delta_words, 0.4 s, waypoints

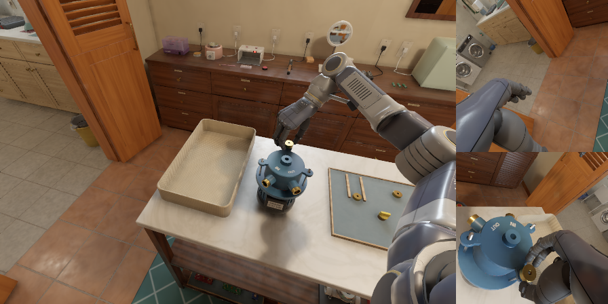R 194 436 486, 0 100 0, -93 -1 -38, 31, tips 15 24 124, 23 70 125, 6 70 125, -10 40 66, -21 39 59. L -490 337 184, 0 100 0, 53 1 -85, 96, tips 15 12 123, 21 -106 124, 4 -106 125, -13 -107 122, -28 -104 102. Base. Head -12 45. Camera 644, 1 70 71, 100 -1 0

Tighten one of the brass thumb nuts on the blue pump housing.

R right 1 down 1 tipaway 0 close 11t500504500i500494501m500492500r500500499l499500500 L right 0 B500500500
